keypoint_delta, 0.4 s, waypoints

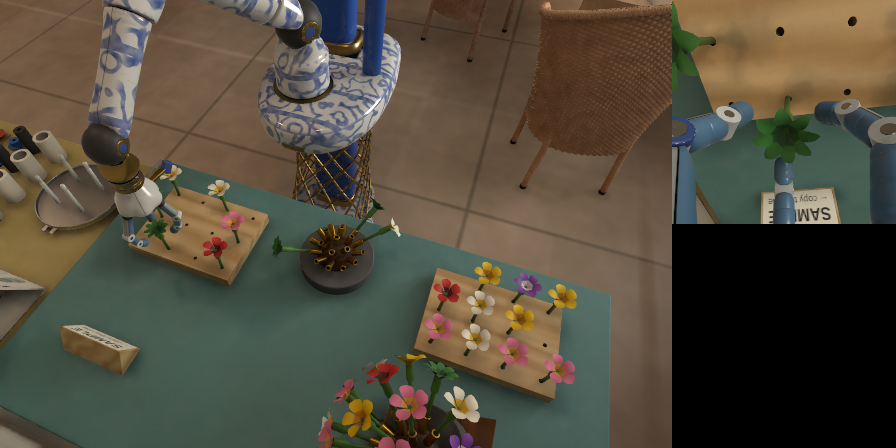R -409 759 549, -1 100 0, 52 0 -85, 57, tips 0 -36 146, 32 18 146, -32 18 147. Base. Camera 867, -1 81 59, 100 1 0

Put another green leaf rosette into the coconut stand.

R500517500518499470481499531t500519500i483490500m518490500 B500500500
